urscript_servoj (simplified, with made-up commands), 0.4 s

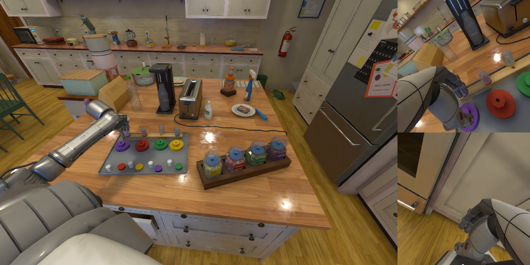R joints 0 18 -75 24 -129 44 4, -20 -318 472, 0 0 -100, -93 -37 0, 30, tips 15 28 134, 25 74 135, 6 74 135, -11 74 131. L joints -16 60 21 100 40 -69 41, 422 760 1050, 0 -1 -100, -72 -70 1, 45, tips 14 -21 134, 26 -82 136, 7 -81 135, -11 -43 72. Torso joints 890. Base. Head 35 40. Camera 121 51 1599, 63 44 -64, 57 -82 0
right: servoj([-0.0065, 0.3072, -1.3064, 0.4220, -2.2598, 0.7734, 0.0752])
right: rq_move(182)
right: set_thumb([0.015, 0.028, 0.134])
right: set_index([0.025, 0.074, 0.135])
right: set_middle([0.006, 0.074, 0.135])
right: set_ring([-0.011, 0.074, 0.131])
left: servoj([-0.2823, 1.0520, 0.3631, 1.7479, 0.6951, -1.2008, 0.7201])
left: rq_move(145)
left: set_thumb([0.014, -0.021, 0.134])
left: set_index([0.026, -0.082, 0.136])
left: set_middle([0.007, -0.081, 0.135])
left: set_ring([-0.011, -0.043, 0.072])
set_torso([0.890])
set_base([0.000, 0.000, 0.0000])
set_head([0.6116, 0.6990])

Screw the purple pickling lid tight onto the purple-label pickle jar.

right: servoj([-0.0065, 0.3071, -1.3059, 0.4210, -2.2592, 0.7729, 0.0736])
left: servoj([-0.2607, 1.0511, 0.3829, 1.5928, 0.6603, -1.1648, 0.7329])
left: set_thumb([0.014, -0.020, 0.135])
left: set_middle([0.007, -0.082, 0.136])
